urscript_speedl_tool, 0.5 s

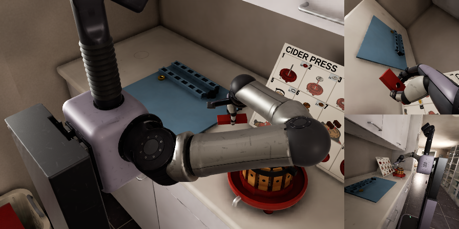R 134 724 872, 0 100 1, 2 -1 100, 26, tips 13 20 104, 20 58 105, 5 58 105, -9 36 47. Base. Camera 868, -4 63 78, 100 7 0

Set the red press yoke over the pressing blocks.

speedl(in_tool([-0.087, -0.142, -0.083, -0.01, 0.01, -0.69]), a=5)
rq_move(220)
set_thumb([0.000, 0.000, 0.000])
set_index([0.000, 0.000, 0.000])
set_middle([0.000, 0.000, 0.000])
set_ring([0.000, 0.000, 0.000])
set_base([0.000, 0.000, 0.000])
